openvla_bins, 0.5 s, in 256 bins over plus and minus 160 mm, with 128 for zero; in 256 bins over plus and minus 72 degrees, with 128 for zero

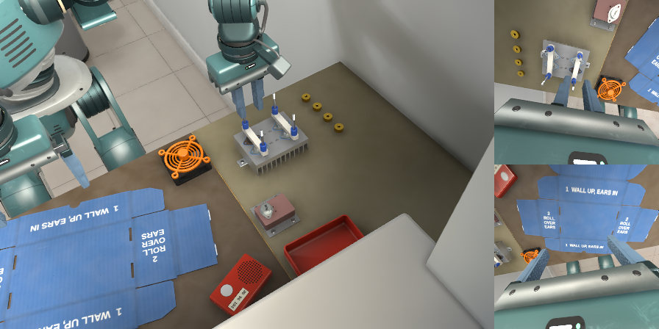R -291 47 600, 10 61 79, -87 45 -23, 110. L 4 -104 761, 11 61 78, -87 44 -23, 24. Base. Camera 1459, -10 -61 -79

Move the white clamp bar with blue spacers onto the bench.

128 128 128 128 128 128 255 130 134 136 128 128 128 56 128 128 128
